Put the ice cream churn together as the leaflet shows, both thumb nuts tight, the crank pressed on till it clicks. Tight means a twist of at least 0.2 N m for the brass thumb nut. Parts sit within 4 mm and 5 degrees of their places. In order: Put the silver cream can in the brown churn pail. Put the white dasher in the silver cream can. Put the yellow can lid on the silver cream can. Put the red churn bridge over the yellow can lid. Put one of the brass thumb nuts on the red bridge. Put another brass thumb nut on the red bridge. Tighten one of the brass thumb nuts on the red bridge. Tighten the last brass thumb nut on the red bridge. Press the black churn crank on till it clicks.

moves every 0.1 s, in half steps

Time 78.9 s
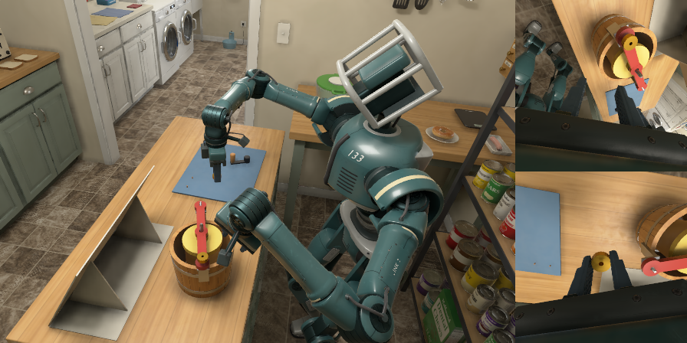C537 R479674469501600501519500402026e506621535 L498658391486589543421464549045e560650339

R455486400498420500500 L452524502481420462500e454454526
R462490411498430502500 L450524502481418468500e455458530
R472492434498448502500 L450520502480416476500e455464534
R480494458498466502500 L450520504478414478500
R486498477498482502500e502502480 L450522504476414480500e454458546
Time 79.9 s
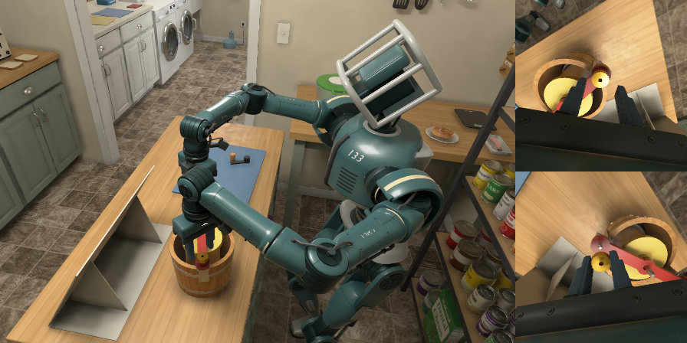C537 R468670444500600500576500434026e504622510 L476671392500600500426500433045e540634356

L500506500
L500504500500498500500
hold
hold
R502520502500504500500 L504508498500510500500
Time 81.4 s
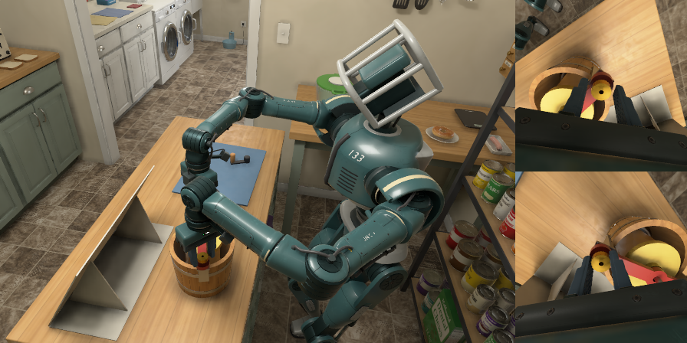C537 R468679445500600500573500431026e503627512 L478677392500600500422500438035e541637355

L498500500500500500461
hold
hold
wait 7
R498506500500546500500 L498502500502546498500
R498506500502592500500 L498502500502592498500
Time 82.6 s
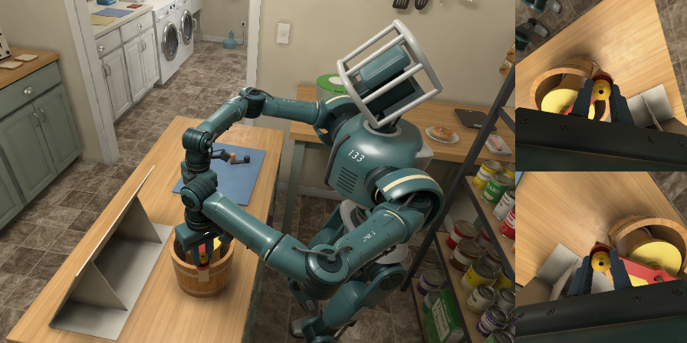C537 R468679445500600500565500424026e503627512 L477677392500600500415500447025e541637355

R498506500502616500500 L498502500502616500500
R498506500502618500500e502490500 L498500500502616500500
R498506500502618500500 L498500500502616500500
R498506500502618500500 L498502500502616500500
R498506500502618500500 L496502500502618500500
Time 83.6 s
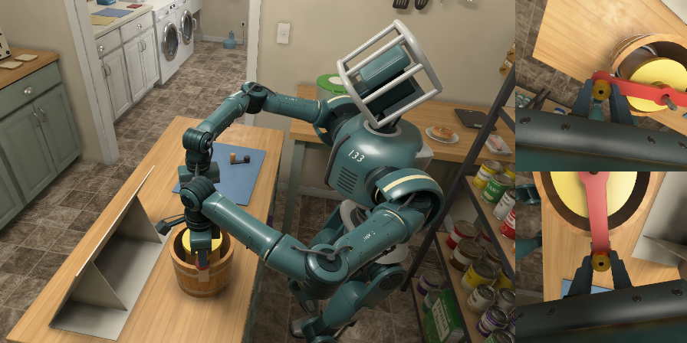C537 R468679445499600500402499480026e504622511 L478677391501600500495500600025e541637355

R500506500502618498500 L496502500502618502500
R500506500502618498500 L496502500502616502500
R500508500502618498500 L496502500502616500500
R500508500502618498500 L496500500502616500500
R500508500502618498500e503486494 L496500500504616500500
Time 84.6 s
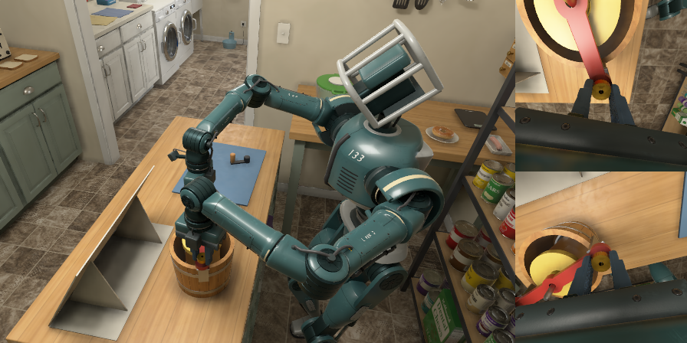C537 R468679445499600500533501595026e506615510 L477678391500600500589500455025e541637355

R502508500502618498500 L498500500502616500500
R502508500502618498500 L498500500502618500500
R502508500502616498500 L498502500502618500500
R502508500502612498500 L498502500502612500500
R502508500502592498500 L498500500502590500500
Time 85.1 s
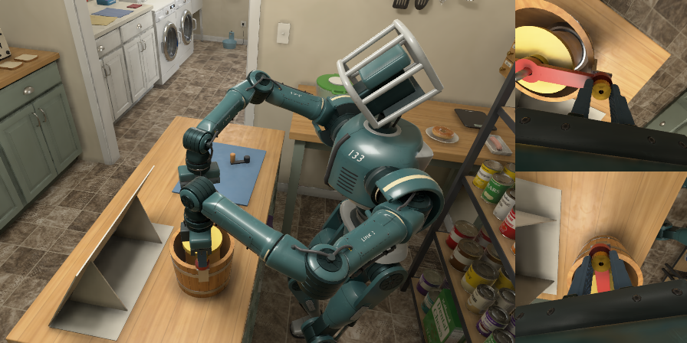C537 R468679445499600499598501520026e507611508 L477678391500600500506500400025e541637355

R502510500502568498510 L498500500502566500511
R502510500502538496500 L498500500500538500500
hold
R502508500502502498500 L500502500
hold
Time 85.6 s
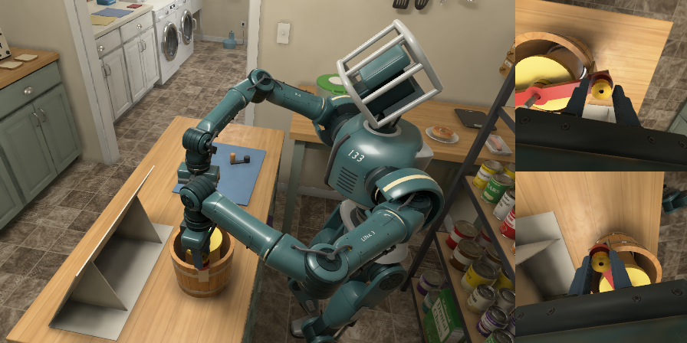C537 R468679445500600500599500489029e508610508 L477678392500600499475499403036e541637355

hold
hold
hold
hold
R500500498500456500500 L500500500500456500500
R500500498498412500500 L500500500500410500500
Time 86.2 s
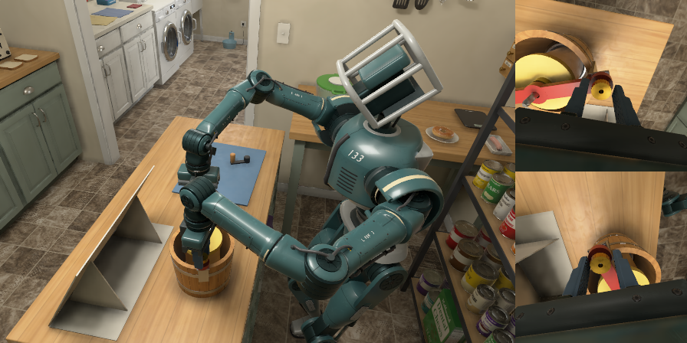C537 R468680445500600500600500499036e508611507 L477678392500600500486500401036e541637355

R498500500498392500500 L500500500500390500500e500494500
R498500502498390500500e495510507 L500502500500388500500
R500500500498388500500 L500500500498388500500
R500498500498388500500 L500500500498388500500
R500500500498390500500 L500502500500388500500
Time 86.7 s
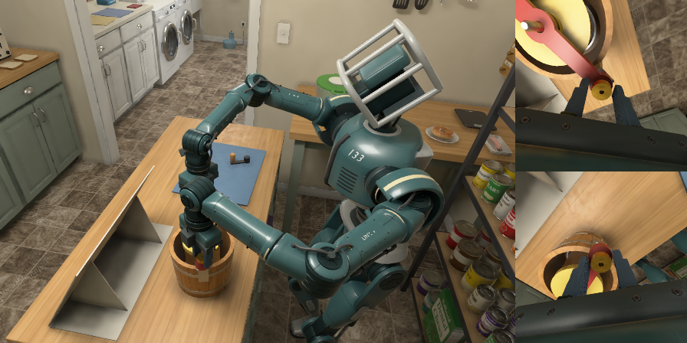C537 R468680445500600500555500583036e506615509 L477678392500600500575500434036e541636355

R498500500498390500500 L498500500500388500500
R500500500498390502500 L500500500500388500500
R500498500498390502500 L500500500498388500500
R500498500500390500500 L500500500498388500500
R500500500500390500500 L500500500500390500500
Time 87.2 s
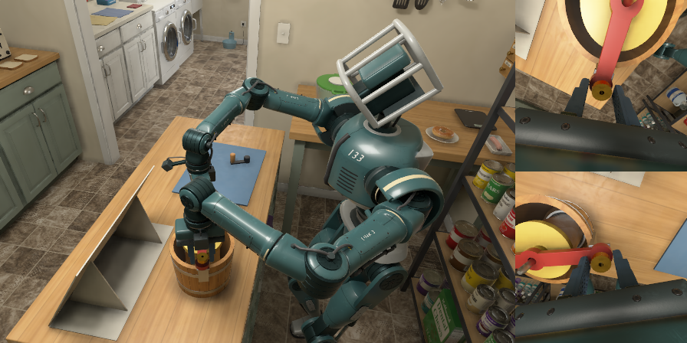C537 R468680445500600500460500592036e505619510 L477678392500600500596500529036e541636355

R500500500498390500500 L500500500500390500500
R500500500498390500500 L500500500498388500500
R500500500498390500500e498506500 L500500500498388500500
R500500500500390500500 L500500500500388500500
R500498500498390500500 L500500500500388500500
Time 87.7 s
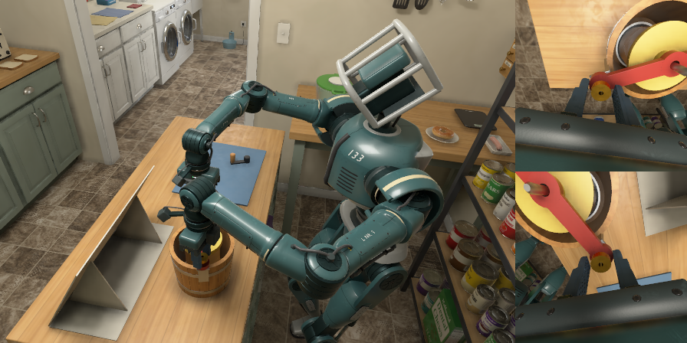C537 R468680445500600500401500517036e504621511 L477678392500600500527500596036e541637355

R500500500498390500500 L500500500498390500500
R498500502498388500500 L500500500498388500500
R500500500500390500500 L500500500500390500500
R500500500500390500500 L500500500500388500500
R500500498498390500500 L500500500500388498500
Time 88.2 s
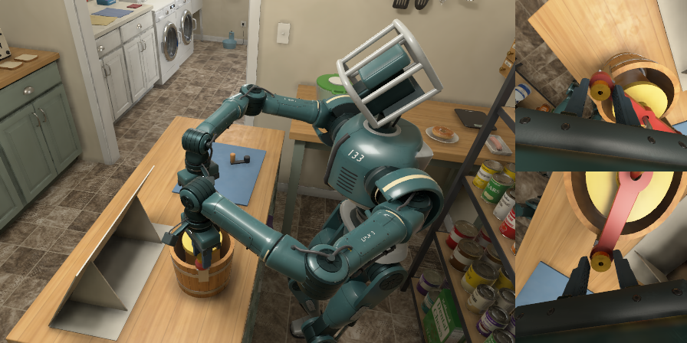C537 R468680445500600500425500434036e503624511 L477678391500600500441500581036e541637355

R498498500498390500500 L500500500498388498500
R500500502498390500500e500500504 L500500500498388500500
R500500500498388500500 L500500500498388500500
R500498500500388502500 L500500500500388500500
R500500500500390500500 L500502500500388500500
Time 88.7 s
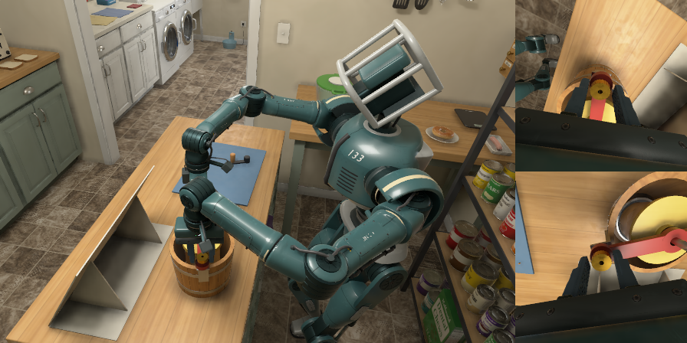C537 R468679445500600500525500403036e503625512 L477678391500600500401500483036e541638355

R500500500500398500500 L500502500500396500500
R500500500500434500500 L500500500500432500500
R502498500500474500500
R500500500
R500500500500500500464 L500500500500500500464
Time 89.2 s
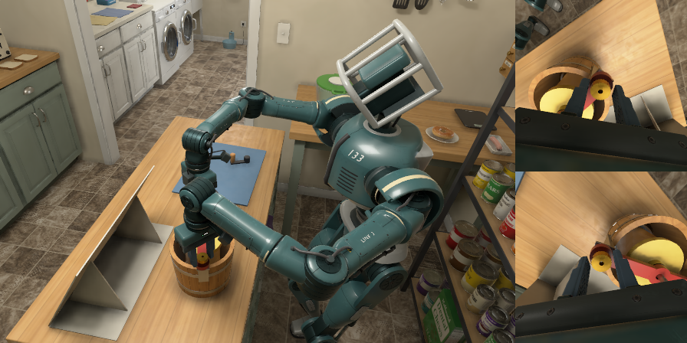C537 R468679445500600500568500427036e503627512 L477678391500600500422500438036e541638355

hold
hold
hold
hold
hold
R498500500500548500500 L500500500500546500500
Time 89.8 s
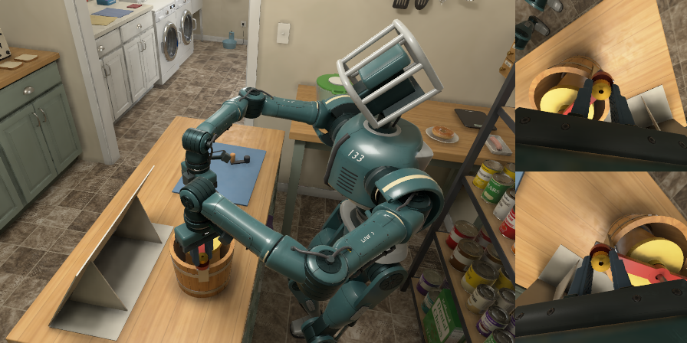C537 R468679445500600500568500427025e503627512 L477678392500600500422500438026e541638355

R498500500500594500500 L500500500500594500500
R498500500502614500500 L500500500500616500500
R498500500502616500500 L498500498500616500500
R498500500502616500500 L498500498502616500500
R500502500502616500500e502488498 L498500498502616500500
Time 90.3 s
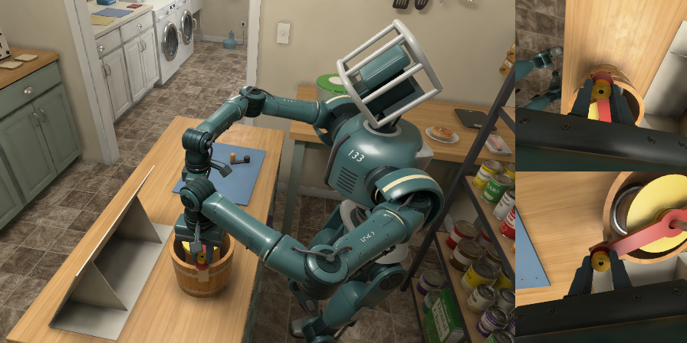C537 R468679445500600500491500400025e503626512 L477678392500600500401500517026e541638355

R500502500502616500500 L498500498502616500500
R500502500502616500500 L498500500502616502500
R500502500502616500500 L498500500502616502500
R500502500502616498500 L496500500502616502500
R500502500502618498500e503486494 L496500500502616500500
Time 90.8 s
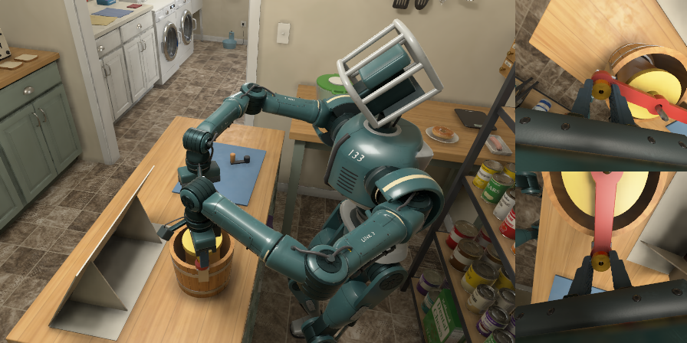C537 R468679445499600499405499468025e504623512 L478678391500600500476500597026e541638355

R500502500502616498500 L496500500502616500500
R500502500502618498500 L496500500502618502500
R500502500502616498500 L498500502502616502500
R500502500502616498500 L498500502504616500500
R500502500502616498500 L498500502504616500500
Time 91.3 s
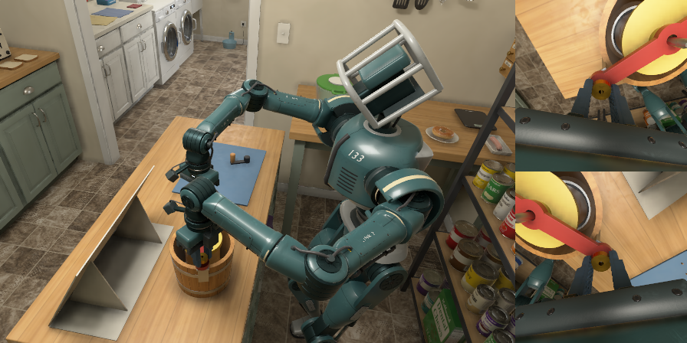C537 R468679445500600500425500566025e504620511 L477678391500600499572500570026e541638355

R500502500502616498500 L498500502502616500500e500492500
R500502500502616498500 L498500502502618500500
R500502500502616500500e505482493 L498500502502616500500
R500502500502616500500 L498500502502616500500
R500502500502616500500 L498500502502616500500
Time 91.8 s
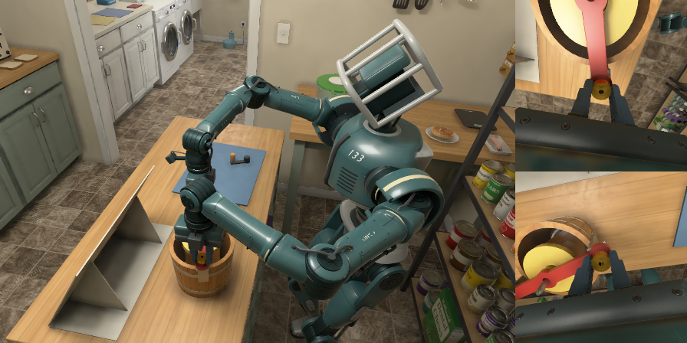C537 R468679445500600500509500600025e506616510 L477678391500600499599500484026e541637355

R500502500502616500500 L500500502502618498500
R500502500502616498500 L500500502502616498500
R500504500502616498500 L500500502502616500500
R500504500504618498500 L500500502502616500500
R500504500504612498500 L500500502502612500500
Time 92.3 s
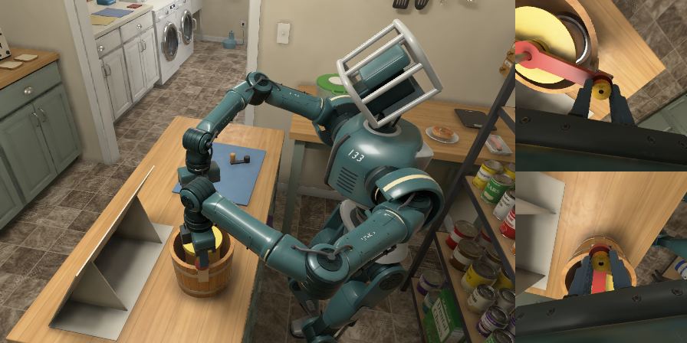C537 R468679445499600499591501542025e507612509 L477678391500600500535500406026e541637355

R500504500502584498500 L500500502502586498500
R500504500502554498511 L500500502502554498510
R500504500502526500500 L500500502502526500500
L500500500
hold
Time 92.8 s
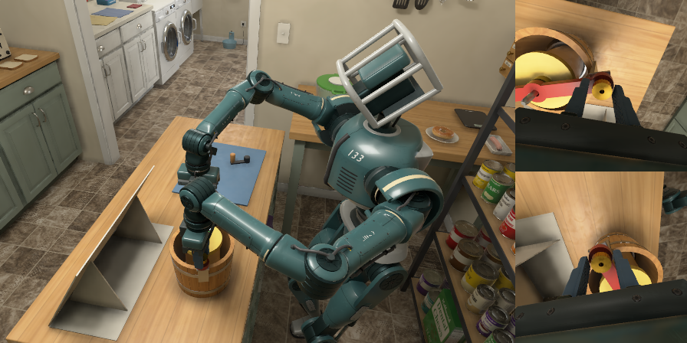C537 R468680445500600500599500488036e508611507 L477678392500600500480500402036e541637355

hold
hold
R500500500498456498500e500500502 L500500500498456500500
R500498500498412498500 L500500500498412500500
R500498500498390500500 L500500500500390500500
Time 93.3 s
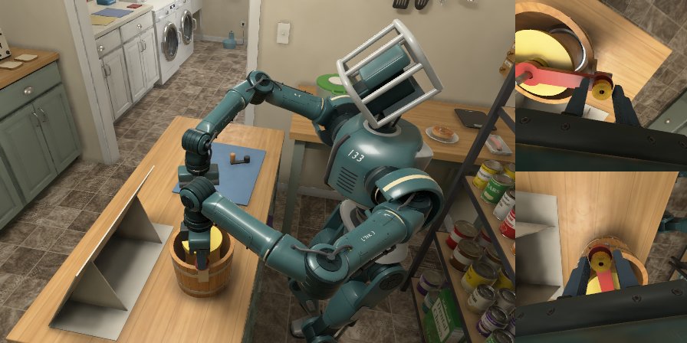C537 R468680445500600500596500528036e507611508 L477678392500600500520500402036e541637355

R500500500498388502500 L500500500500388500500
R500500500498390500500 L500500500500390498500
R500500500500388500500 L500500500500390498500
R498500500498390500500 L500500500498390500500
R500500500498390500500 L500500500498388500500
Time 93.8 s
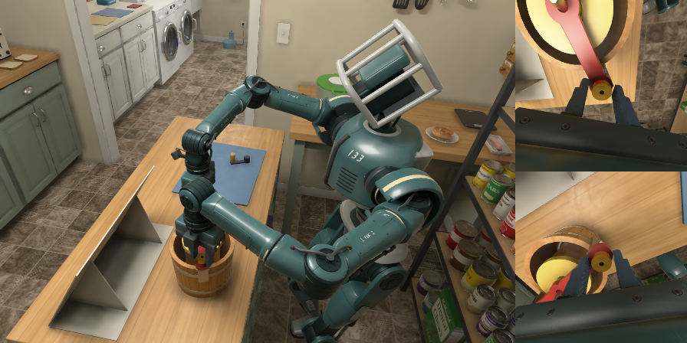C537 R468680445500600500538500593036e506616509 L477678392500600500589500455036e541637355

R500500502498390500500 L500500500498390500500
R500500500498390502500 L500500500500390500500
R500500500498388500500 L500502500500388500500
R500500500498390500500e498506502 L500502500500390500500e502494498
R500500500498388500500 L500500500498390500500
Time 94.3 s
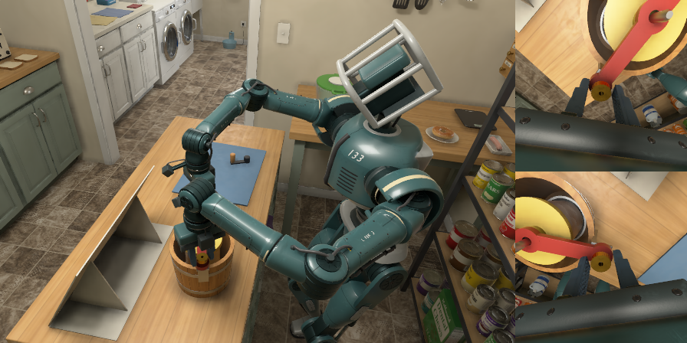C537 R468680445500600500435500576036e505619511 L477678392500600500581500558036e541637355

R500498500498390502500 L500498500498390500500
R500500500500388500500 L500500500498388500500
R498500500500390500500 L500500500498388500500
R500500500498390500500 L500500500500390500500
R500500500498390500500 L500500500500390500500
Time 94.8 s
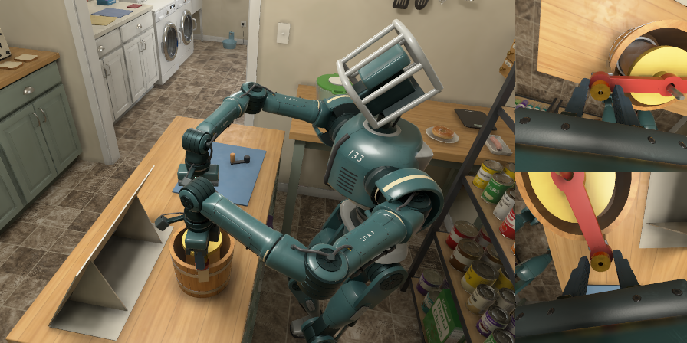C537 R468680445500600500401500487036e504622511 L477678392500600500495500600036e541637355

R500500500498390500500 L500500500498390500500
R500500500498388500500 L500500500498390500500
R498502502500388500500 L500500500500388500500
R500500500500390500500 L500500500500388500500
R500500498498390500500e500502500 L500500500500390500500
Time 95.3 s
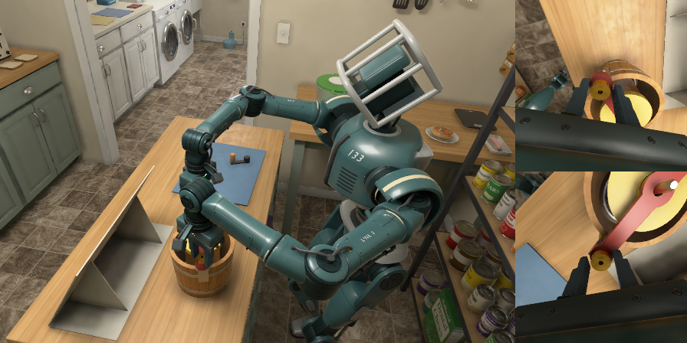C537 R468680445500600500457500410036e503625511 L477678391500600500413500549036e541638355

R500500500498388500500 L500500500498390498500
R500500500498390500500 L500500500498390498500
R500500500500390500500 L500500500500390500500
R500500500500390502500 L500500500500390500500
R500500500498396502500 L502500500500396500500
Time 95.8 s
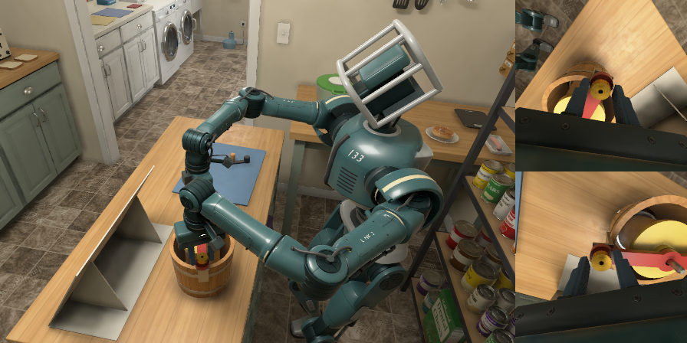C537 R468680445500600500545500410036e503626512 L477678391500600500407500463036e541638355

R500500500498434500500 L500500500498434500500
L500502500
hold
R500500500502500500464 L500500500500500500464
hold
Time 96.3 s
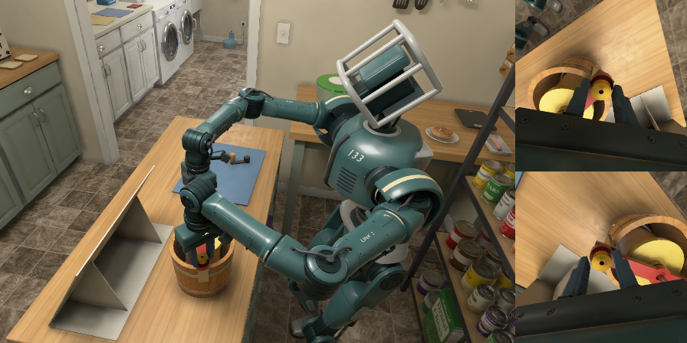C537 R468680445500600500569500427031e503627512 L477678391500600500422500438030e541638355

R500500500500500500500
hold
L500500500
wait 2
R498500502500548500500 L500500500502548500500
R498500502500594500500 L500500500502594500500
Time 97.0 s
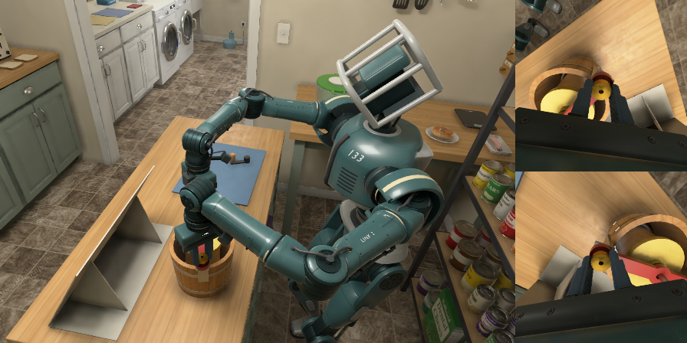C537 R468680445500600500560500420026e503627512 L477678392500600500415500447026e541638355

R500500502502616500500 L500500500502616500500
R500500502502616500500e502486498 L500500500500614500500
R500500500502618500500 L500500500500616500500
R500500500502616500500 L498500500502616500500
R500500500502616500500 L498500500502616500500
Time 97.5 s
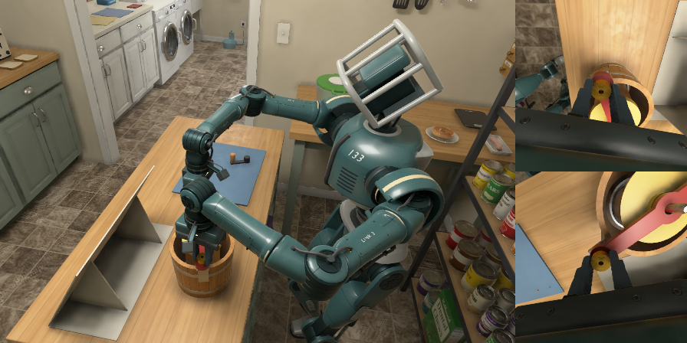C537 R468680445500600500461500408026e503625512 L477678392500600500411500546026e541638355

R500500500502616498500 L498500500500618500500
R500500500502616498500 L498500500500616500500
R500500500502616500500 L498500500502616500500
R500500500502616500500e504484496 L498500500502616500500
R500502500502616498500 L498500500502616500500
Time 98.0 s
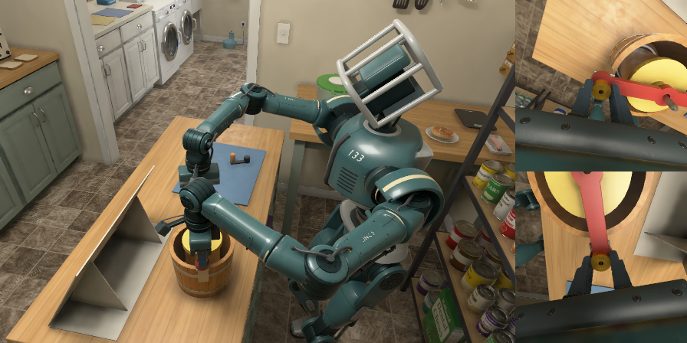C537 R468680445500600500403500477026e504622512 L477678391501600500486500599026e541638355

R500502500502616498500 L498500500502616502500
R500502500502616498500 L498500502502616502500
R500502500502618500500 L498500502502618500500
R498502500502618500500 L498500502502618500500
R498502500502616500500 L498500502502616500500
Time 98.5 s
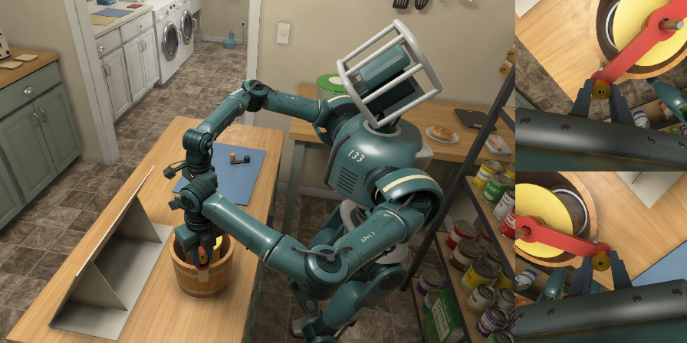C537 R468680445500600500440500580026e504620511 L477678391500600499584500554026e541638355

R498502500502616500500 L498500502502616500500
R498502500502616500500e505482493 L498500502502618498500
R498502500502616500500 L498500502502616498500
R498502500502616500500 L500500502502616498500
R500502500502616500500 L500500502502616498500
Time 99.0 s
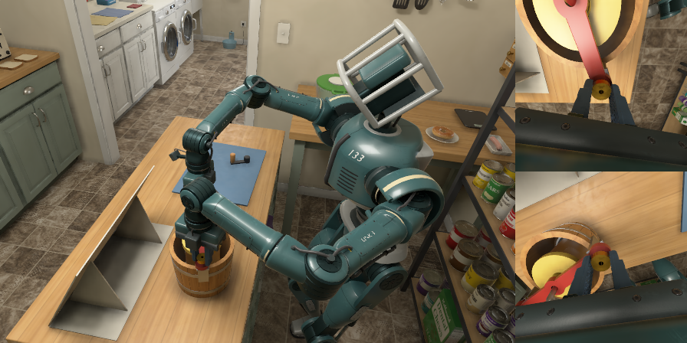C537 R468680445500600499538501592026e506616510 L477678391500600499589500454026e541638355

R500502500504618500500 L500500502502618498500
R500502500504616498500 L500500502502616498500
R500502500502616498500 L500500502502618500500
R500502500502612498500 L500500502502612500500
R500502500502586498500 L500500502502586500500
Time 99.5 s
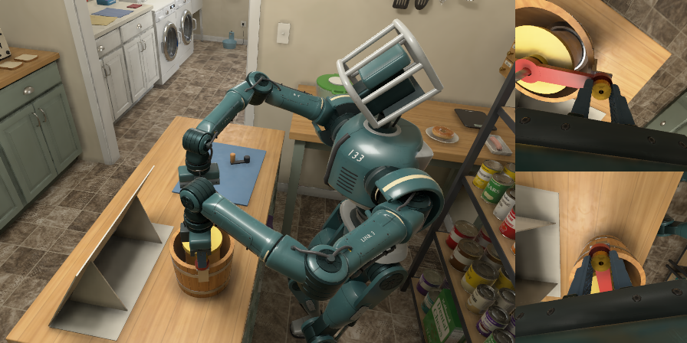C537 R468680445500600500599501514026e507612508 L477678391500600500505500400026e541638355

R500502502502554498510 L500500502500554500510
R500502502502526498500 L500500502500526500500
R500502500 L500500500500510500500
R500500500500502500500
hold
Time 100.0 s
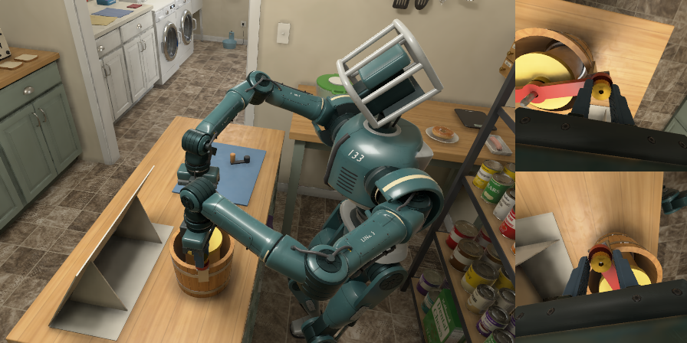C537 R468680445500600500599500488036e507611508 L477678391500600500480500402026e541638355

hold
hold
hold
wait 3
R500500500500456500500e500500500 L500500500500456500500
R500500500498412500500 L500500500500412500500
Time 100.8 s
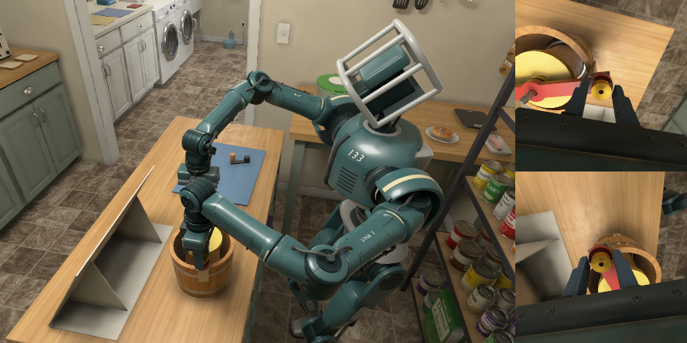C537 R468680445500600500600500499036e507611508 L477678391500600500491500400036e541638355

R500500500498390500500 L500500500500392500500e500494500
R500500500498388500500 L500500500500390498500
R500500500498388500500 L500500500500388500500
R500500500498390500500 L500500500498388500500
R500500500500390500500 L500500500498388500500
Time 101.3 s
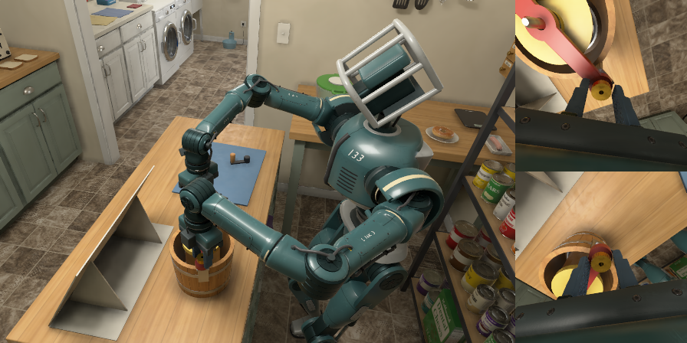C537 R468680445500600500556500583036e506615510 L477678391500600500578500437036e541637355

R500500500498388502500 L500500502500388500500
R500500500498388500500 L500500500500390500500
R500500500498390500500 L500500500498390500500
R500500500498390500500 L500500500498388500500
R500500500498390500500e498508502 L500500500500388500500
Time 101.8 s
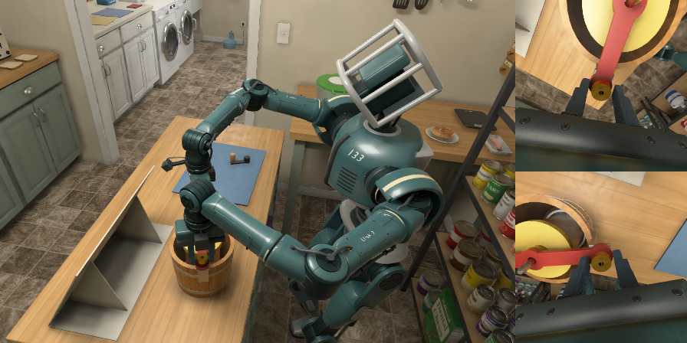C537 R468680445500600500470500595036e504619511 L477678391500600500597500522036e541637355

R498500500498390502500 L500500500500390500500
R500500500498388502500 L500500500500390500500
R500500500500388500500 L500500500498390500500
R500500500500390500500 L500500500498388500500
R500500500498390500500 L500500500500388500500
